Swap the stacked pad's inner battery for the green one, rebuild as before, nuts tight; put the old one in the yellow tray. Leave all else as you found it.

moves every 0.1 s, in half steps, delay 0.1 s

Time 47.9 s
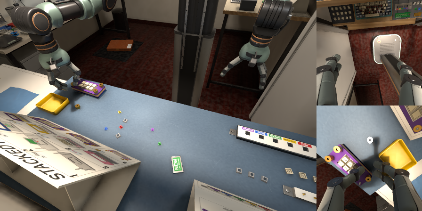C548 R408599370500600500408500461019t500481645i512517646m488518647e439543443 L579603376500600501413499549126t500575645i512426647m488426647e617530444

R492498526500606500500
R492498524500606500500
R490498524500604500500
R492498522500598500500
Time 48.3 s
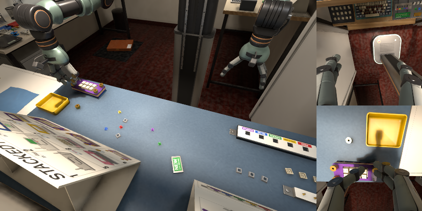C548 R406600376500600500408500539019t500481645i512517646m488518647e436542449 L579603376500600501413499549126t500575645i512426647m488426647e617530444

R493502519500586500500
R496508513500556500500
R497512509500530500500
R501510504500512500500
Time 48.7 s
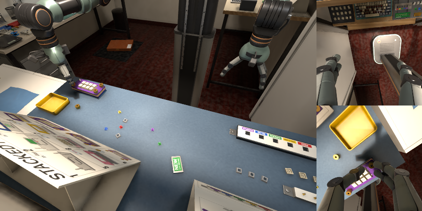C548 R404600379500600500447500585019t500481645i512517646m488518647e434541453 L579602376500600501413499549126t500575645i512426647m488426647e617530444

hold
R502498502
R502498502500500500500
R500498502
hold
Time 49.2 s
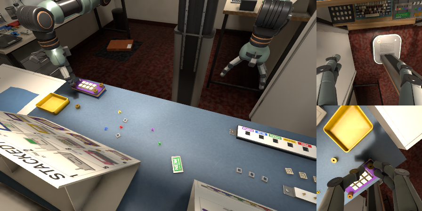C548 R404602380500600500452500587019t500481645i512517646m488518647e434541453 L579602376500600501413499549126t500575645i512426647m488426647e617530444

hold
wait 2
R502510500
R502520500
R500520500
